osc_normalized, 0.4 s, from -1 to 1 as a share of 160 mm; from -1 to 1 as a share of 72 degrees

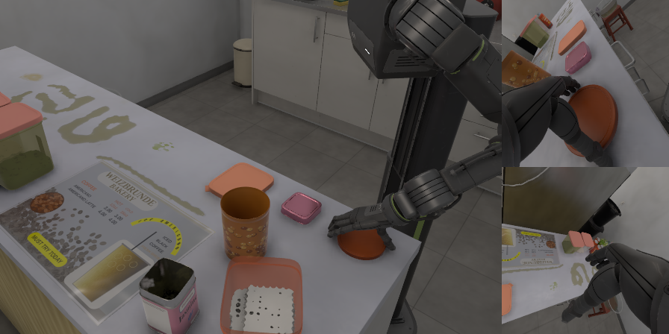R 473 29 1522, 0 0 -100, 100 0 0, 81, tips 13 -10 103, 18 89 104, 3 90 105, -11 90 102, -24 88 86. L 186 365 982, 3 2 -100, -87 50 -1, 81, tips 13 25 95, 18 -103 95, 3 -103 96, -11 -104 93, -24 -100 76. Camera 483 978 1652, -7 -80 -59, -100 9 0

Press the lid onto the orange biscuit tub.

[-0.001, -0.002, 0.000, 0.000, 0.000, 0.000, -1.00, 0.000, 0.000, 0.000, 0.000, 0.000, 0.000, 0.000, 0.000, 0.000, 0.000, 0.000, 0.000, 0.000, 0.000, 0.000, 0.000, 0.000, 0.000, 0.000, 0.000, 0.000, -1.00, 0.000, -0.016, 0.011, 0.000, 0.042, 0.031, 0.000, 0.035, 0.027, 0.001, 0.039, 0.032, 0.006, 0.040, 0.031]
